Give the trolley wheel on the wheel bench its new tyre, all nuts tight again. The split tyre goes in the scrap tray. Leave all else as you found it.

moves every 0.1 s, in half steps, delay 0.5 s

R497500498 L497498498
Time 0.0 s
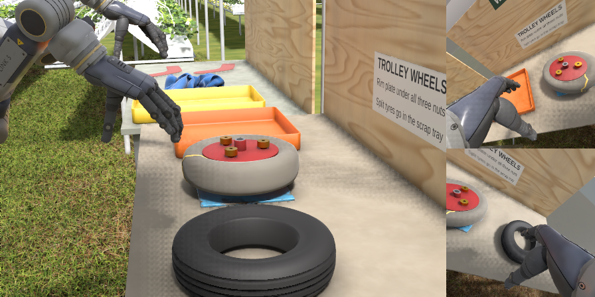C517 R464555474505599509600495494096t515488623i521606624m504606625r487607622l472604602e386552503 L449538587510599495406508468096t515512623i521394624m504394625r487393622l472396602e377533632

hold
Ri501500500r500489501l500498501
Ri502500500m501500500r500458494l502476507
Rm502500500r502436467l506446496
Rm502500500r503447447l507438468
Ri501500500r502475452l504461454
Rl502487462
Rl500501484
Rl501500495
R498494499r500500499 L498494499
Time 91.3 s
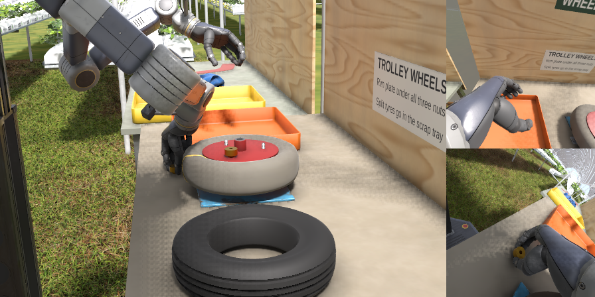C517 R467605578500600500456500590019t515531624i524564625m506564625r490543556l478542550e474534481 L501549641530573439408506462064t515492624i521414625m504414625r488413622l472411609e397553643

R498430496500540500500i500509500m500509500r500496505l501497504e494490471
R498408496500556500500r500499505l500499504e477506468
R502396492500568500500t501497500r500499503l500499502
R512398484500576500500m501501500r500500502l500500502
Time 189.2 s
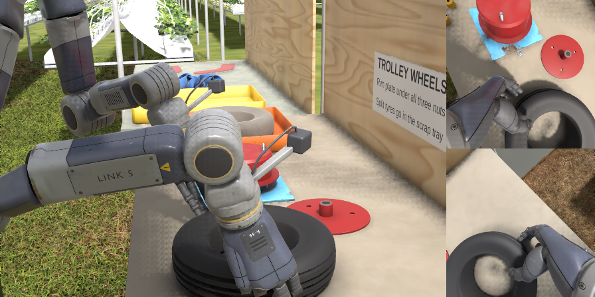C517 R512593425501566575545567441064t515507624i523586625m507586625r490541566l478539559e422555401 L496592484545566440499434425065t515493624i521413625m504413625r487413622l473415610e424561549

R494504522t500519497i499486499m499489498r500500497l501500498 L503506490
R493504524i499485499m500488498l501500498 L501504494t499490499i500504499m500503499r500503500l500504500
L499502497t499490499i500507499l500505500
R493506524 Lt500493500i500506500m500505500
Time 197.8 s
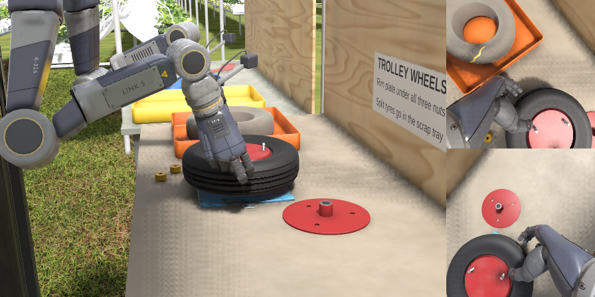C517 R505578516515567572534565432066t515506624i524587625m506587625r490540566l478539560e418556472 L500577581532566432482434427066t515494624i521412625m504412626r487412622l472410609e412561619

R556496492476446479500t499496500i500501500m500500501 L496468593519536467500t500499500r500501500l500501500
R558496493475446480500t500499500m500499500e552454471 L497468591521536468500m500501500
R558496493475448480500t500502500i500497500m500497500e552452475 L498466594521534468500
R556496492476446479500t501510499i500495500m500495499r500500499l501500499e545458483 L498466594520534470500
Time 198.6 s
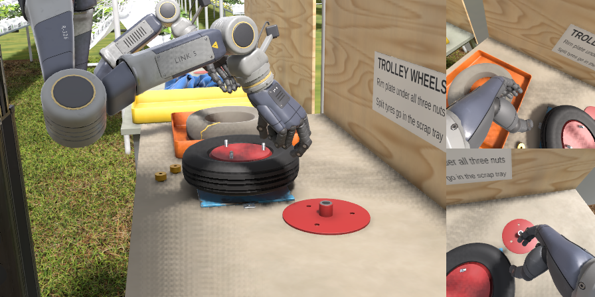C517 R525571511491586551584534457054t515512624i524582625m506582625r490540567l478539560e443539454 L499559613529570435433466434065t515493624i521413625m504412626r487413622l472411609e405562615

R529546498475446480500i500502500r500500501l500500501 L497484540508516486500
R515568498479452481500m500501500 L499492518505508491500
R503580499482458483500e497514510
R496568500485470486500 Le495498504
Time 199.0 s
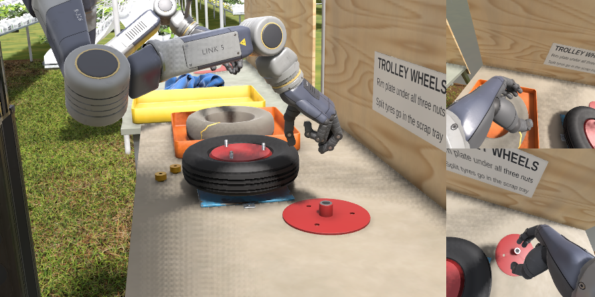C517 R539572509489596527599513495039t516522624i524576625m506576625r490540565l479539559e453530451 L499551636530572438412496453064t515492624i521413625m504413626r487413622l472411609e405560624

R495544501491480492500
R497522501496490495500
hold
R498500499500500500500
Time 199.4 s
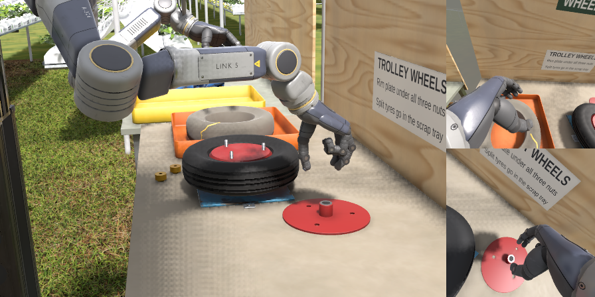C517 R545584507495600507595502531046t515516624i524577625m506578626r490540566l479539560e456529453 L499548644530573439408507462065t515493624i521413625m504413626r487413622l472411609e406558632

hold
hold
hold
hold
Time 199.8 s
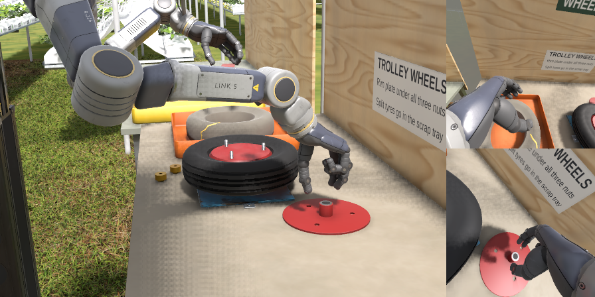C517 R545592507500600500590500544046t515516624i524577625m506578626r490540566l479539560e456531454 L499548643530573439408507462065t515493624i521413625m504413626r487413622l472411609e405558633

R504506493m500499500
R512516488t500504500i500497500m500496500
R508530491t500510499i500495499m500495498r500500499l500500499
R502538497t500503500i500497500m500497500r499500500
R498536499t500505500i500497500m500497500
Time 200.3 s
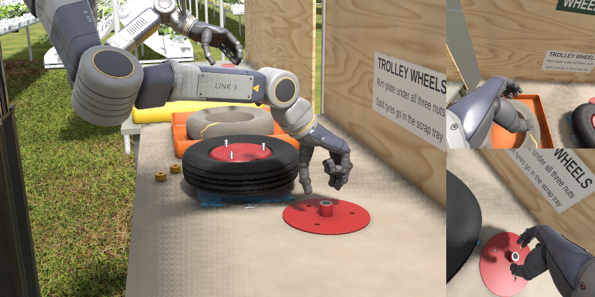C517 R545592507500600500590500544046t515516624i524577625m506578626r490540566l479539560e456531454 L499548643530573439408506462065t515493624i521413625m504413626r487413622l472411609e405558633

R498526499t501515497i499492499m500491498r500500498l500500498
R497514501t500505500i500494500m500494500r501500500l500500501
R497504501t500504500i500494500m500495500l500500501
Rt501509498i500496499m500497499r500501500l501500500
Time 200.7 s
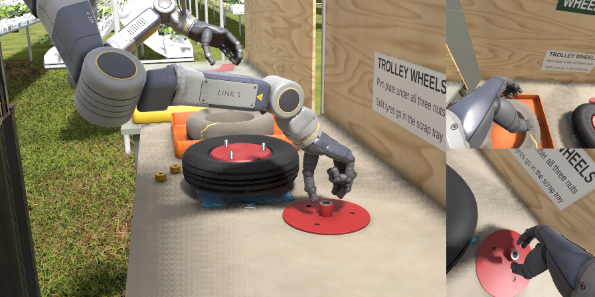C517 R546597505500600500590500544037t515522624i524574625m506574625r490540566l479539559e456532455 L499548643530573439408506462065t515493624i521413625m504413626r487413622l472411609e405558633

Rt503525491i499489496m500489495r500500497l501500497
Rt504534484i498484494m499485493
Rt504531485r500500497
Rt504533484i497481494m499482493r500500497l500500498
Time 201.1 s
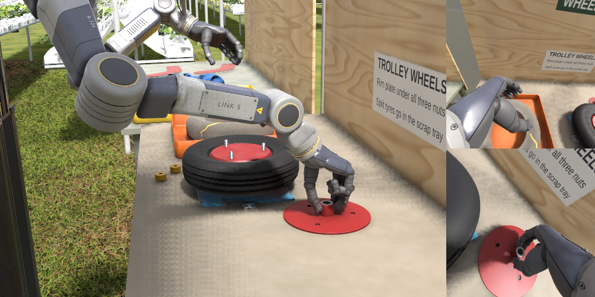C517 R546602505500600500590500544023t516530623i523568625m506567624r490540565l478539558e456534457 L499548643530573439408506462065t515493624i521413625m504413626r487413622l472411609e405558633

Ri497480493l500500498
Rr500500497l500501498
Rr499500497l501501498
R498496499
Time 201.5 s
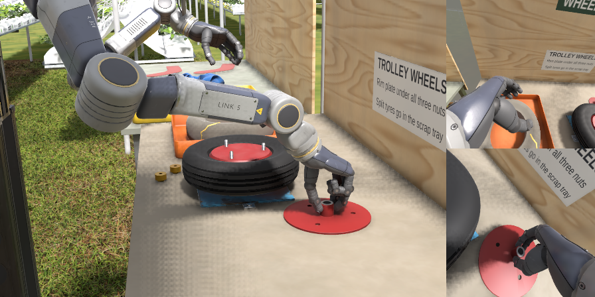C517 R546603505500600500590500544018t516533622i524566624m506565624r491540563l479539557e456534457 L499548643530573439408506462065t515493624i521413625m504413626r487413622l472411609e405558633

R498480499t503533484i498480493r500501498l500501498
R500460500e507482488
R500432500500498500500e510470480
R497410501r499501499l500501498e510466476
